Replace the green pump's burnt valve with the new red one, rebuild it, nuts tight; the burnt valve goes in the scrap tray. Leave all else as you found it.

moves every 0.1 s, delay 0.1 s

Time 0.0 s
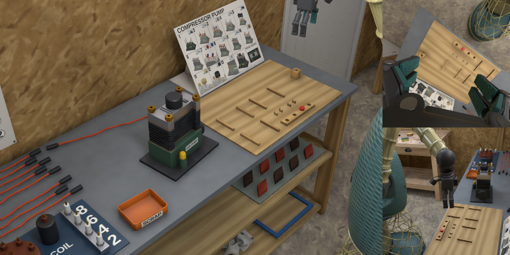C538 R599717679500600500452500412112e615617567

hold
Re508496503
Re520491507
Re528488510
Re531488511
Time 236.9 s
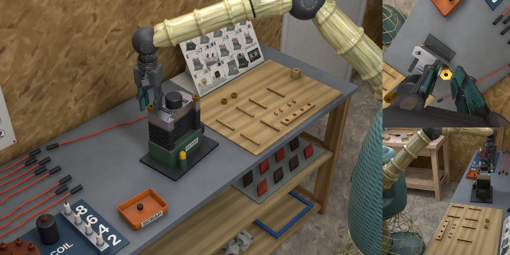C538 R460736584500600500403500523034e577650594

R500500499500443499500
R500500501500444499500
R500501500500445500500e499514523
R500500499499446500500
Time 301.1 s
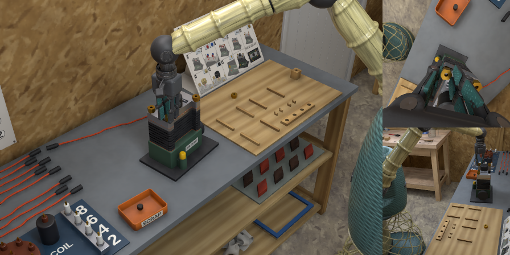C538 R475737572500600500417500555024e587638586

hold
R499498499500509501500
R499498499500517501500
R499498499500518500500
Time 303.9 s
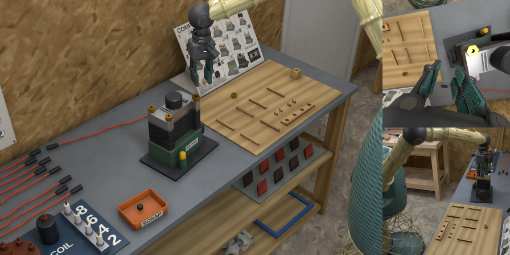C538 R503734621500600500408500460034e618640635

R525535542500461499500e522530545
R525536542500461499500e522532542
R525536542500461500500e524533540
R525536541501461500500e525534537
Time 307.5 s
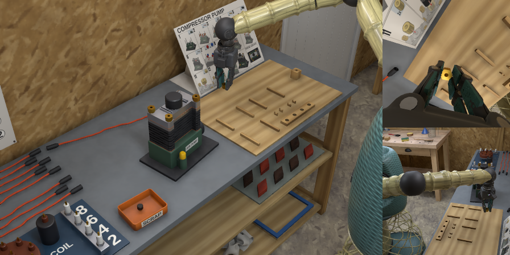C538 R524765663500600501594500465022e641679677

R469467462499460500500e472493487
R469466462500460500500e471494486
R469467462500460500500e470495485
R469468462499460500500
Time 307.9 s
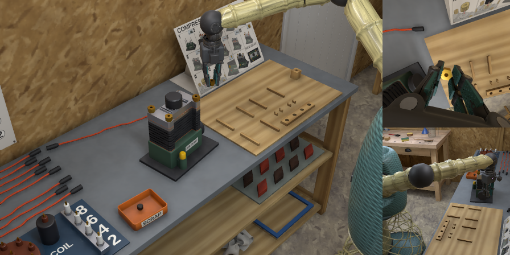C538 R510751646500600501597499525022e628676671

R469467463499459500500
R469468462500457501500e468497481
R469470462500456501500e467500481
R470475464500460500500e467500479
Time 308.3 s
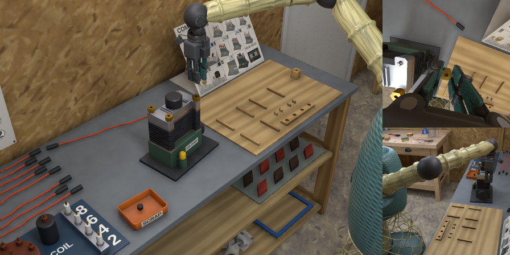C538 R497737629500600500562500578022e614674663

R472480466500466500500e469501479
R477491471500474500500
R482499477500480500500
R487505485499487500500
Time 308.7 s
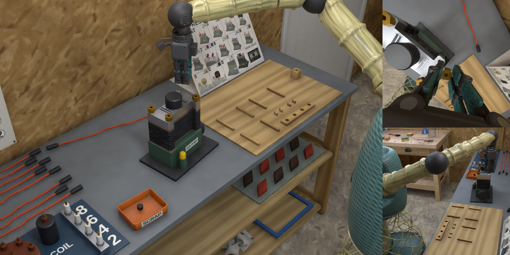C538 R485730616501600501519499598022e601674654

R492508490499492501500
R497506496500496501500
hold
hold
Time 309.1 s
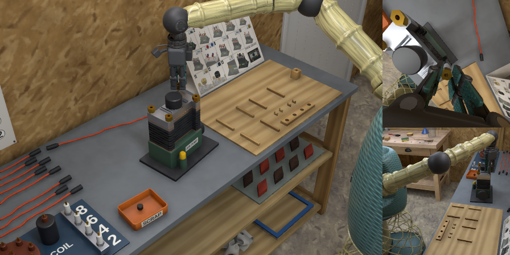C538 R482733612500600500508500600022e596676652

hold
R500504500
R500508500
R500509500
R500507500500502500500
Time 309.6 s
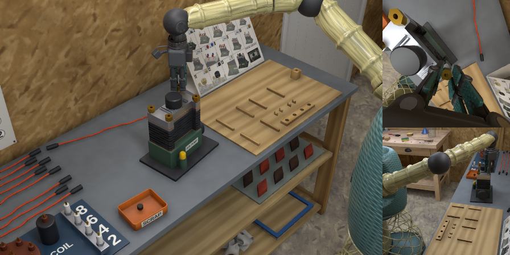C538 R482734612500600500509500600022e596676652

R500504500500514500500e499500500
R499502500500529500500e500496497
R500502500501541500500
R500502500501549500500e502486492
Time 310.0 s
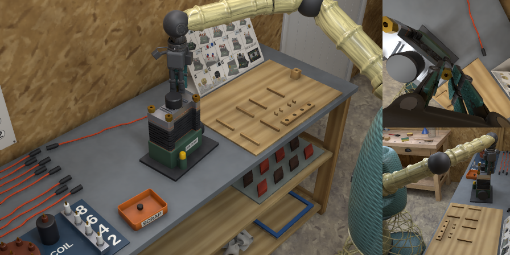C538 R482736612500600500530500595022e596676652

R500502500501552500500
R500502500500552500500e501485490
R500502500501552500500
R500502500501552500500e501484488
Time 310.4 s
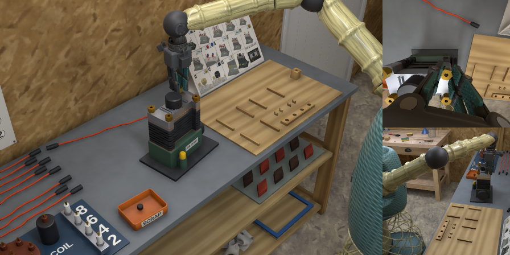C538 R482736612500600499588500548022e597669648

R500502500501553500500
R500502500501554500500e500483486
R500502500501555500500
R500502500500555500500
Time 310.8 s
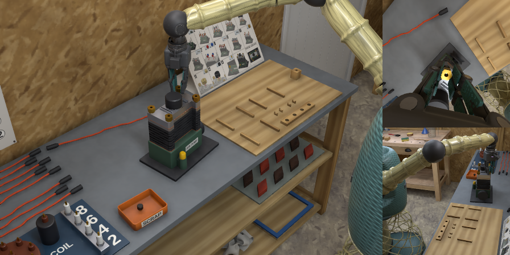C538 R482736612500600500595500470022e598662642

R500502500501555500500e500482481
R500502500501554499500
R500502500500554500500
R500502500501555500500e499482477
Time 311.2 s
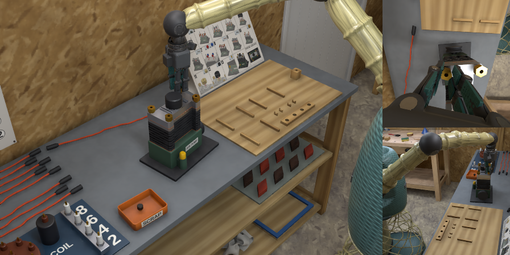C538 R482736612500600500542500409022e598654634

R500502500501555499500
R500501500500555500500
R500501499501554500500e497483471
R500501499501554499500
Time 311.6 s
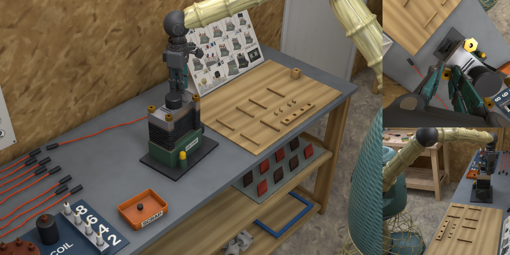C538 R482736612499600499460499408022e598646624

R500501499501555500500
R500501499501555500500e495486467
R500501499501554499500
R500501499500554500500
